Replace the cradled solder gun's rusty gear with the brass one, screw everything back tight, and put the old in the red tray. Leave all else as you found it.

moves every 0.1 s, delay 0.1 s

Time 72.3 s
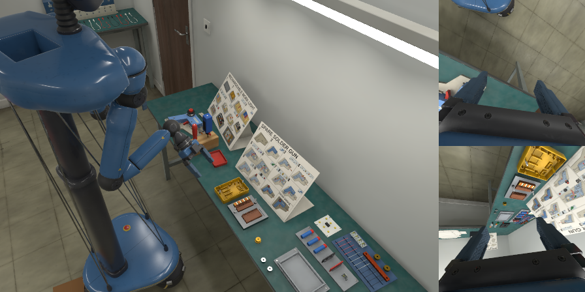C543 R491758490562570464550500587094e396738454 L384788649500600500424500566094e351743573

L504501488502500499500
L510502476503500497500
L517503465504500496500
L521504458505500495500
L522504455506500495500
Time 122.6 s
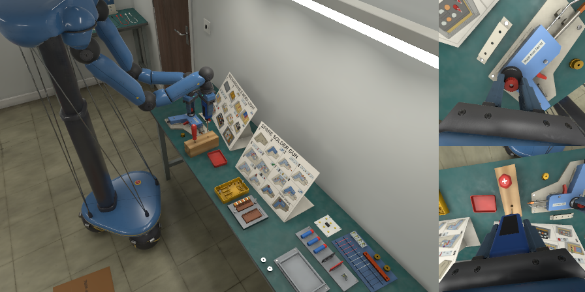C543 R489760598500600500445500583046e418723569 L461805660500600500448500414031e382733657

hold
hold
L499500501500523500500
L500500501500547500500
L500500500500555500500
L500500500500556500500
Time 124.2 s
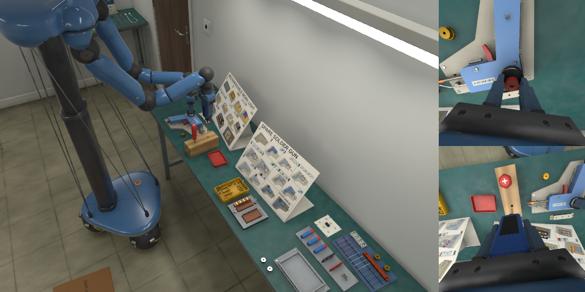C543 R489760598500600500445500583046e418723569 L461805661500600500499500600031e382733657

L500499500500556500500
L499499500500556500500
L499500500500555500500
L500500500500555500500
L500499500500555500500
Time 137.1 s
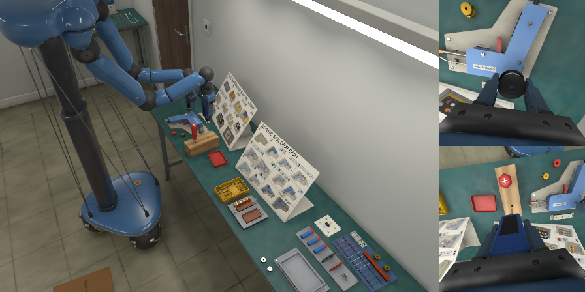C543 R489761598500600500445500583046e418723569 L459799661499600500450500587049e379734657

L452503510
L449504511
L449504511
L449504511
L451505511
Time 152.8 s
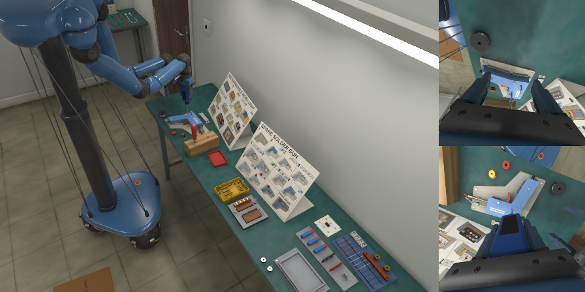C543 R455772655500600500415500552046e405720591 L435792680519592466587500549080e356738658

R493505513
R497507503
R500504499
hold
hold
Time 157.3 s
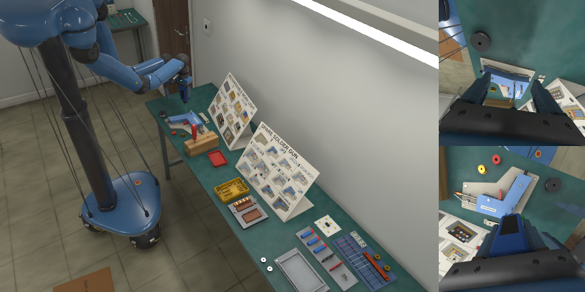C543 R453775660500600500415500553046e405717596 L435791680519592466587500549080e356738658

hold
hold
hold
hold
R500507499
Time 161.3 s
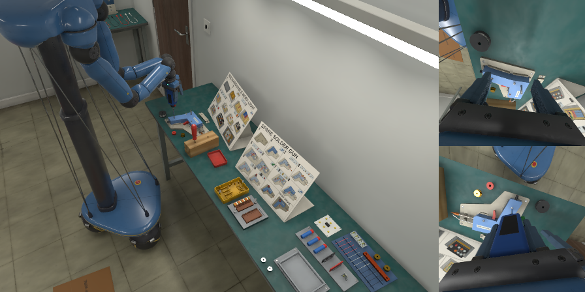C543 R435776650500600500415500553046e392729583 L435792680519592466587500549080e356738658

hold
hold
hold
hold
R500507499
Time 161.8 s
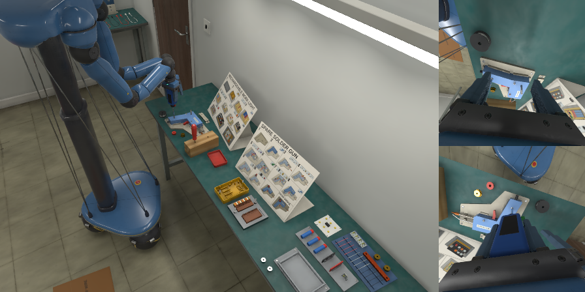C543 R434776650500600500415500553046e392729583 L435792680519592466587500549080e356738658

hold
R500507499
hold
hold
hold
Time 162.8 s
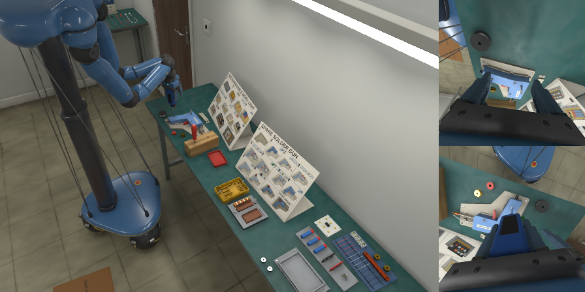C543 R434775650500600500415500553046e392729583 L435791680519592466587500549080e356738658

hold
hold
hold
hold
hold
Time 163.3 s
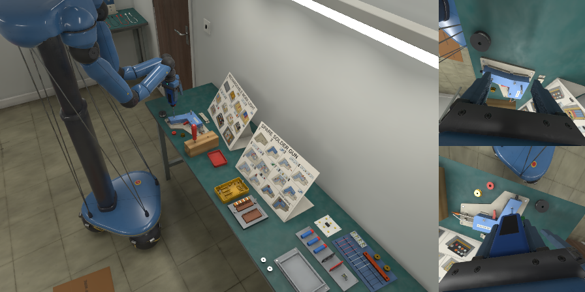C543 R434775650500600500415500553046e392729583 L435791680519592466587500549080e356738658

hold
R500508499
hold
hold
hold
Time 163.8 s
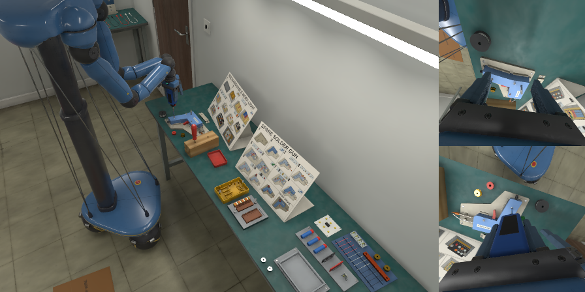C543 R435775650500600501415500553046e392729583 L435791680519592466587500549080e356738658

hold
hold
R500507499
hold
hold
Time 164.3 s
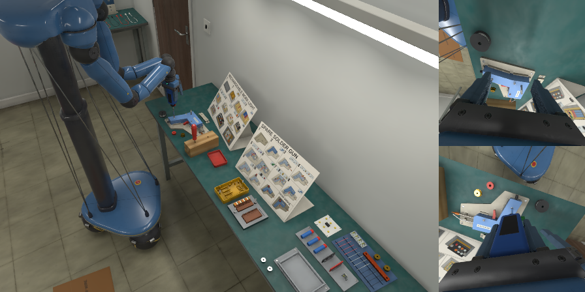C543 R435775650500600501415500553046e392729583 L435791680519592466587500549080e356738658

hold
hold
hold
hold
hold
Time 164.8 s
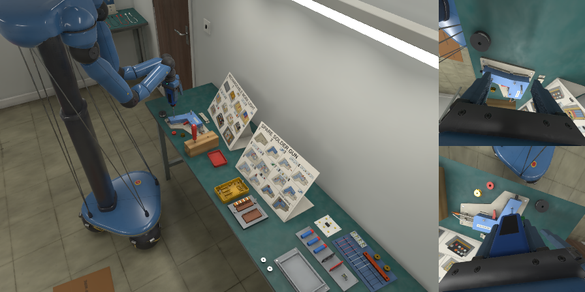C543 R435775650500600501415500553046e392729583 L435791680519592466587500549080e356738658

hold
hold
hold
R500502499
R500497499
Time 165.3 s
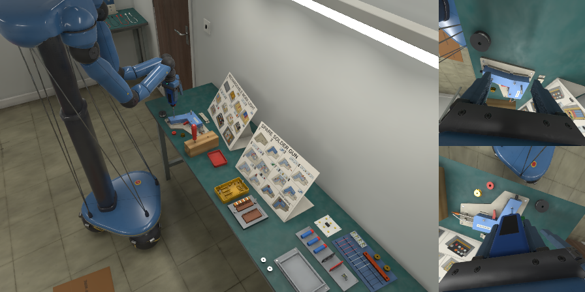C543 R435775650500600501415500553046e392729583 L435791680519592466587500549080e356738658

R500493500
R500489500
R503479498
R508470494500502499500
R523476485501505499500
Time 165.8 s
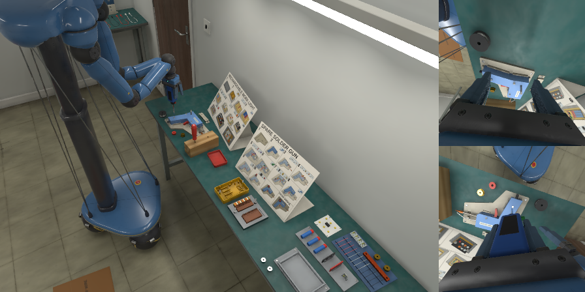C543 R436768649500600501415500553046e393729584 L435792681519592466587500549080e356738658

R537489476502507498500 L501500499
R544495472503508497500 L508503493503499501500
R545496471503508497500 L515505486506499503500
R544495470503508497500 L521507480508500505500
R543495470503508497500 L526508475510500506500
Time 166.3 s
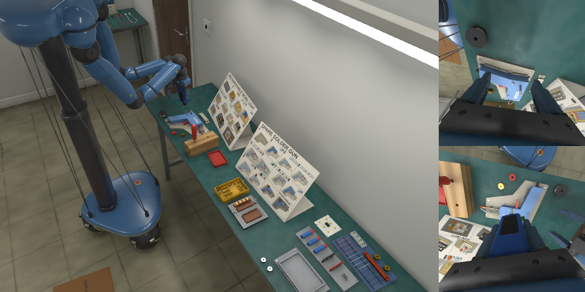C543 R457763636504600505423500564046e399728580 L440793676516595472587500550080e357738658

R541495469503508498500 L527509473511500506500
R537496466502508499500 L528509473512500506500
R534496462499509501500 L528508473512500506500
R530496458497509503500 L527508473511500506500
R527496456496509504500 L523508475508500505500
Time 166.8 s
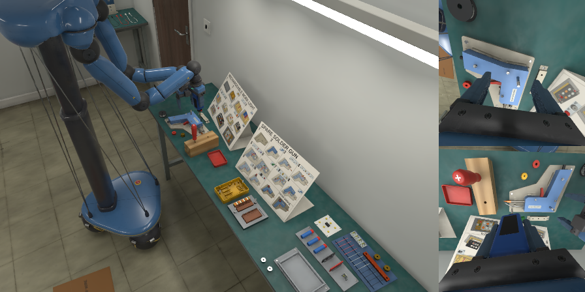C543 R478761617506600506435499576046e408726574 L455798662504600493587500550080e371736658

R525497456496508504500 L519507477505500503500
R519497465497507503500 L514506480
R512497476498505502500 L509505483
R505498488498502501500 L504503490
hold
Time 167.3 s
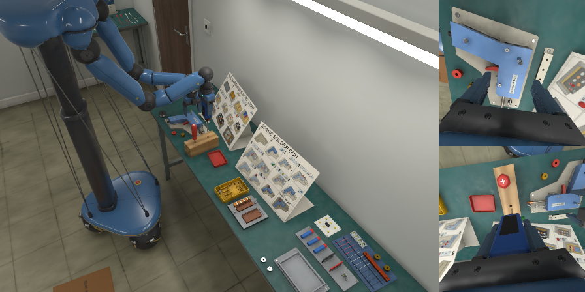C543 R489761598500600501445499583046e417723569 L464802650500600500587500550080e384732654

hold
hold
hold
hold
hold
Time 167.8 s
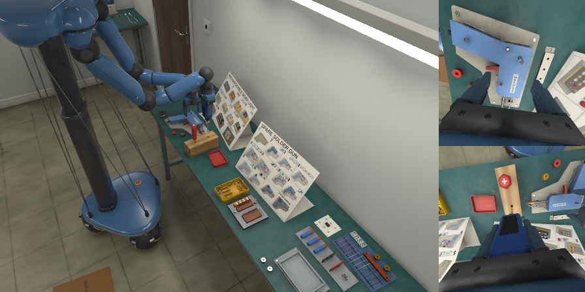C543 R489760598500600500445500583046e417723569 L464802650500600500587500550080e385732654

hold
L500507500
L500515500
L500520500
L500522500
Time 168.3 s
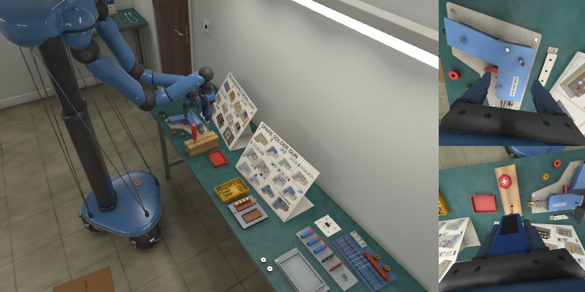C543 R489760598500600500445500583046e417723569 L464807650500600500587500550080e386732654

L500518500
L500512500
L500505500
L499501500
hold
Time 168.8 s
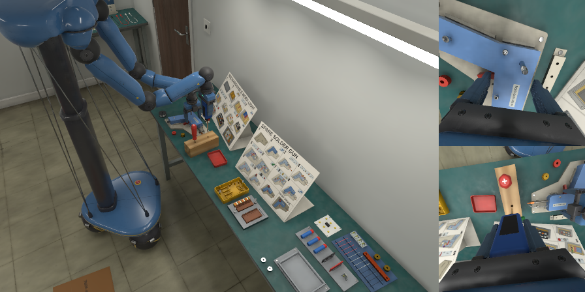C543 R489761598500600500445500583046e417723569 L464814650500600500587500550080e388731654

L499499500500500500460
L500499500500500500460
L500500500500500500460
hold
L499499500500500500460
L499499500500500500490
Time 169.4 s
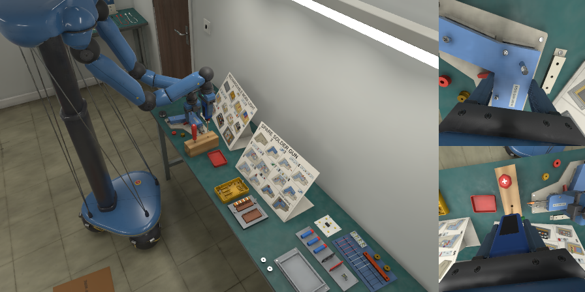C543 R489760598500600500445500583046e417723569 L464814650500600500587500550065e388731654

L500499500500500500490
L500499500500500500490
hold
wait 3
L500497500
L500495500
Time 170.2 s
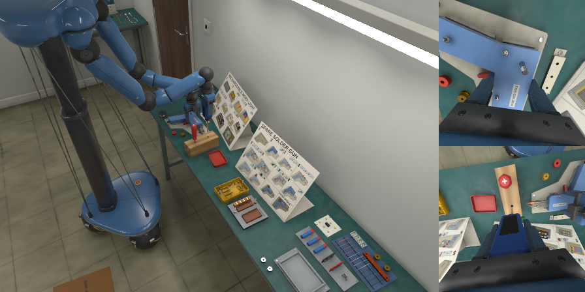C543 R489760598500600500445500583046e417723569 L464814650500600500587500550065e388731654

L499495500
L499495500
L499496500
hold
hold
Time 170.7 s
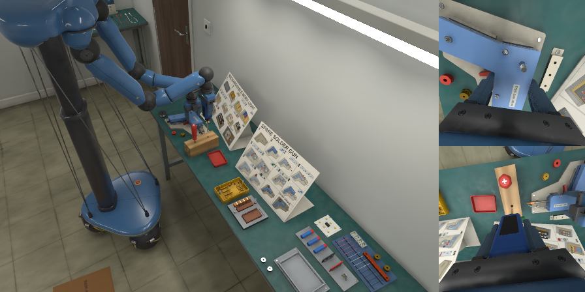C543 R489760598500600500445500583046e417723569 L464812650500600500587500550065e387731654

L500496500
L500491500
L500486500
L499483500
L499481500
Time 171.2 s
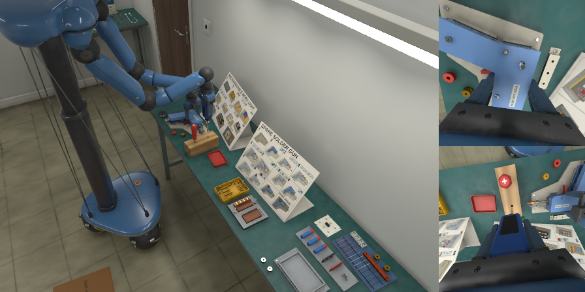C543 R489761598500600500445500583046e417723569 L464808650500600500587500550065e386731654

L499479500
L497479503
L493483509
L485491519
L478499529
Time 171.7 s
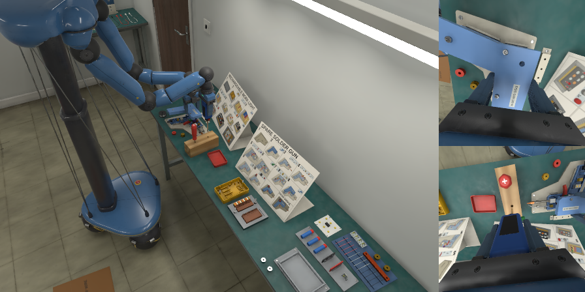C543 R489761598500600500445500583046e417723569 L463798652500600500587500550065e383733655

L475503533
L475503534
L475502534
L475502534
L475503533
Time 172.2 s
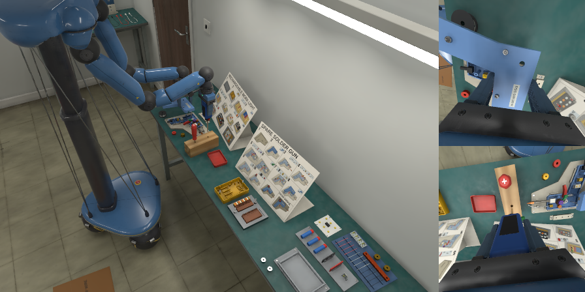C543 R489760598500600500445500583046e417723569 L451799668500600499587500550065e371736659

L474503533
L474503533
L475503533501500500500
L476503533
L477505530
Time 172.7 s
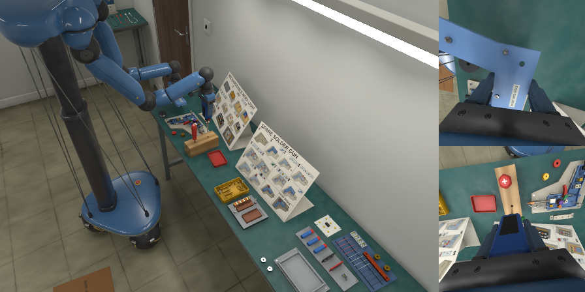C543 R489760598500600500445500583046e417723569 L436801688500600499587500550065e361738659

L483511521
L490518512
L496524506
L499526502
L500523500
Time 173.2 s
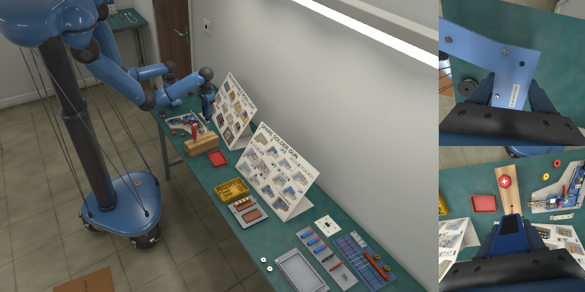C543 R489760598500600500445500583046e417723569 L428809699500600500587500550065e359738660

L500519499
L500514499
L499509500
L499504500
L500502500500500500510
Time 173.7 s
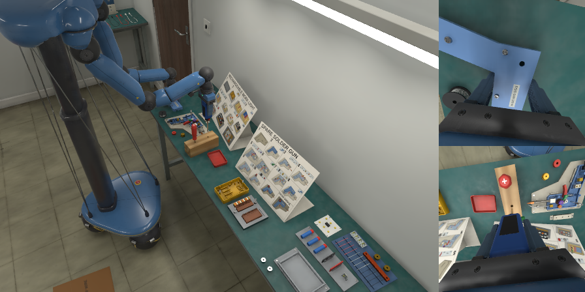C543 R489760598500600500445500583046e417723569 L428819698500600500587500550065e361738661

hold
hold
hold
hold
hold
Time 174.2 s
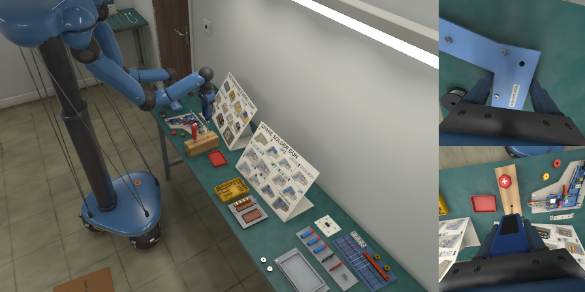C543 R489760598500600500445500583046e417723569 L428820699500600500587500550075e361738661

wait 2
L499488500
L499475499500500500469
L500466497
L502464492500498500500
L508475477500492500500
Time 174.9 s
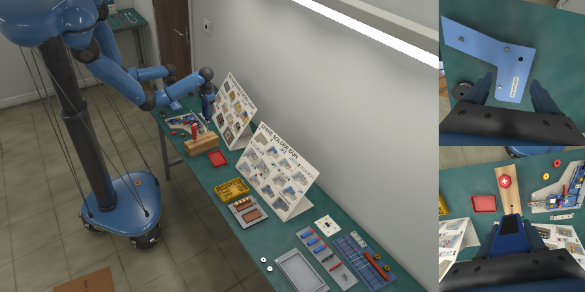C543 R489761598500600500445500583046e417723569 L428810698500600500587500550075e359738660

L513490460499486500500
L516498451499484500500
L517499449500483500500
L517499448500482500500
L517500449499482500500
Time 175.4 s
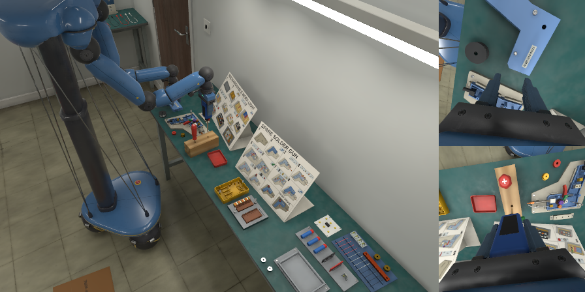C543 R489760598500600500445500583046e417723569 L435804677500600501572499569044e358738657

L518501451499483500500
L520502455499485500500
L523505465499491500500
L526508476
L522508485
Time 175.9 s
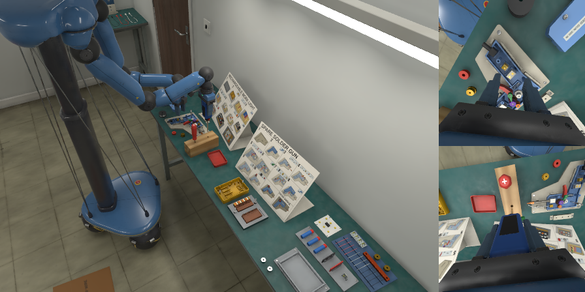C543 R489760598500600500445500583046e417723569 L446805653500600501551500586044e367737655

L515505490
L508502495
hold
hold
hold
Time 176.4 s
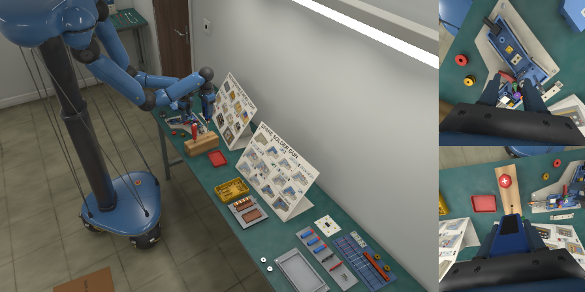C543 R489761598500600500445500583046e417723569 L454808648500600500550500586044e375735654

hold
hold
L503502500500489500475
L507504500500478500500
L508504500500474500500
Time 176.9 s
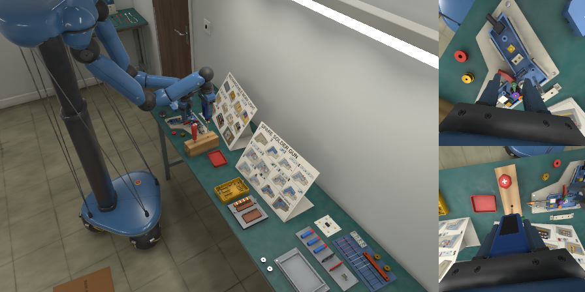C543 R489760598500600500445500583046e417723569 L455808648500600500540500592043e376735654

L507503500500475500500
L504502500500485500500
hold
L500499500
L500499500500500499500
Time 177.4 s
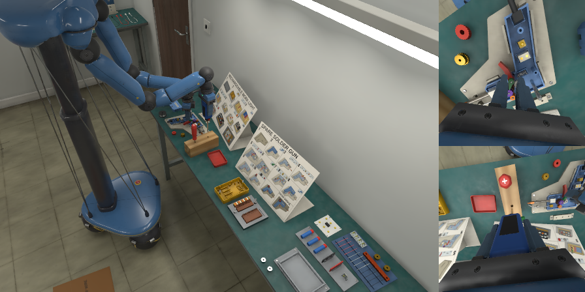C543 R489761598500600500445500583046e417723569 L457810648500600500513500599019e379734654

hold
hold
L500502499
L500505499
L499506500
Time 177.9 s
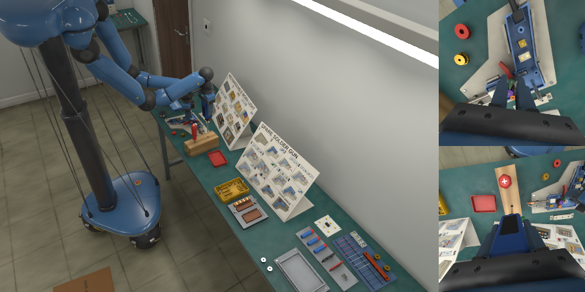C543 R489760598500600500445500583046e417723569 L457811648500600500513500599019e379734654

L499506500
L500506500
L500506500
hold
hold
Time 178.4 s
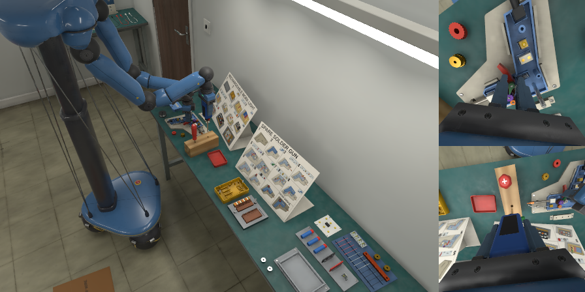C543 R489760598500600500445500583046e417723569 L457814648500600500513500599019e380734654

hold
L499500500500500500497
hold
hold
L500499500500500500497
hold
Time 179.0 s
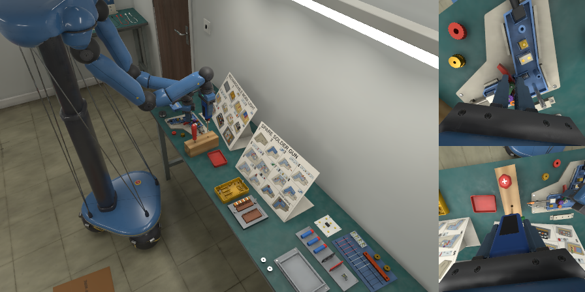C543 R489760598500600500445500583046e417723569 L457814648500600500513500599016e380734654

L500499500500500500497
hold
hold
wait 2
L500500500500505500500
L500500500500511500500
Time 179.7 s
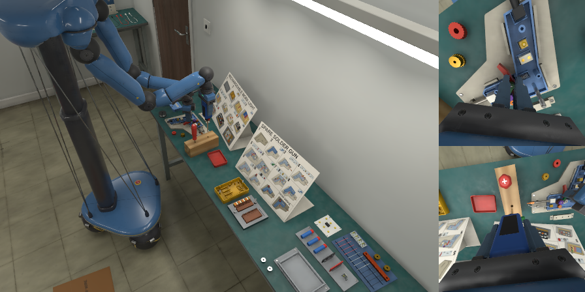C543 R489760598500600500445500583046e417723569 L457814648500600500513500599012e380734654

L500500501500516500500
L500500501500519500500
L500499501500521500500
L500499501500521500500
L500500501500521500500
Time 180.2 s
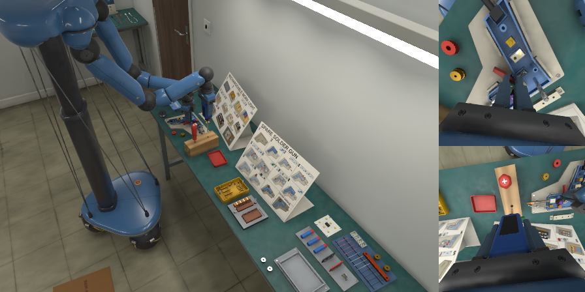C543 R489760598500600500445500583046e417723569 L458814649500600500542500591012e381734654

L500500501500521500500
L500500501500521499500
L500499501500520499500
L500499501500516500500
L500500500500511500507
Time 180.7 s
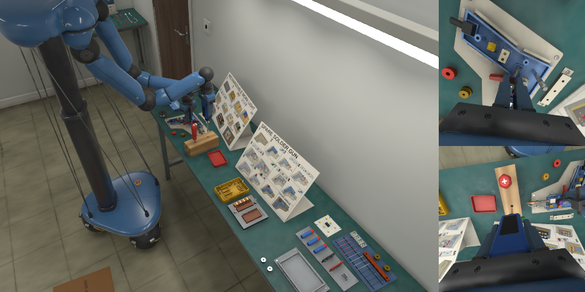C543 R489761598500600500445500583046e417723569 L458814649500600500575500567012e381734654

L500500500500506500500
hold
hold
hold
hold
L499494500
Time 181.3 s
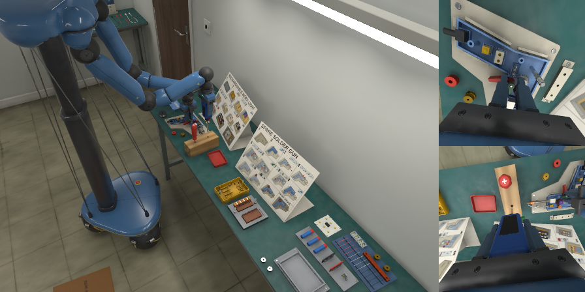C543 R489760598500600500445500583046e417723569 L458814649500600500581500558019e381733654

L499488500500499500507
L500486500500497500500
L501489500500493500500
L504494499500482500500
L506498498500472500500
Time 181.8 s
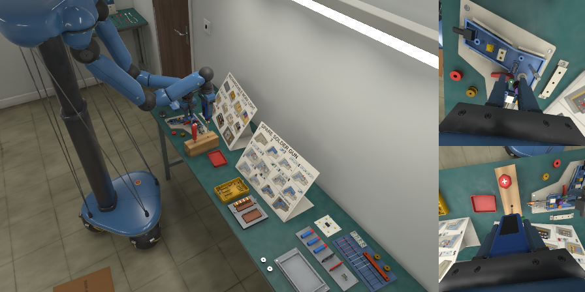C543 R489760598500600500445500583046e417723569 L458809649500600500578500563026e380734654

L507499498500467500500
L506500498500466500500
L506500498500466500500
L507500498500466500500
L506500498500467500500
